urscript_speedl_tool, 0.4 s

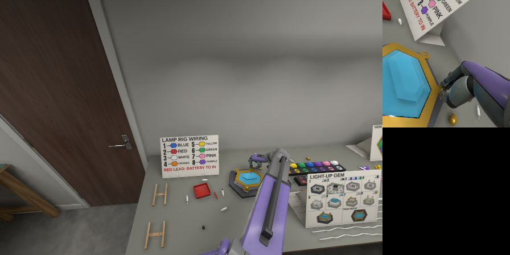R 448 766 596, 0 100 -1, -66 1 75, 9, tips 15 36 121, 24 60 122, 6 60 122, -9 31 78, -18 33 70. Base. Camera 1703, 0 57 82, 100 0 0

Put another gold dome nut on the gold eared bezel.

speedl(in_tool([0.001, 0.000, 0.000, 0.01, 0.00, 1.93]), a=5)
rq_move(226)
set_thumb([0.000, -0.005, 0.003])
set_index([0.000, 0.002, -0.001])
set_middle([0.000, 0.000, 0.002])
set_ring([0.000, 0.000, 0.003])
set_little([0.001, -0.002, 0.002])
set_base([0.000, 0.000, 0.000])
